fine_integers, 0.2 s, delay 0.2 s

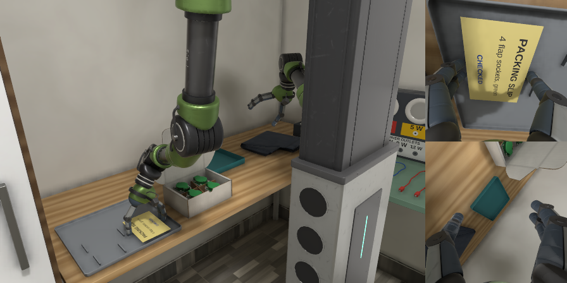R 426 -351 291, 53 41 -74, 37 67 64, 118, tips 0 -68 146, 12 67 147, -12 67 147. L 443 222 19, 0 -1 -100, 1 100 -1, 107, tips 0 63 145, 12 -61 147, -12 -61 147. Base. Camera -424 635 653, 72 -60 -35, -65 -76 -3
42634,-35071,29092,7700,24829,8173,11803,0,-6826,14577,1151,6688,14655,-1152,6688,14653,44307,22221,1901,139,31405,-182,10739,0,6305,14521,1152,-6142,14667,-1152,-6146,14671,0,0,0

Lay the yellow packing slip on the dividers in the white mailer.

42641,-35067,29095,7694,24824,8169,11750,0,-6821,14582,1151,6620,14703,-1151,6620,14701,44292,22186,1789,141,31415,-149,8648,0,5347,14630,1151,-5404,14686,-1151,-5416,14691,-2,20,1
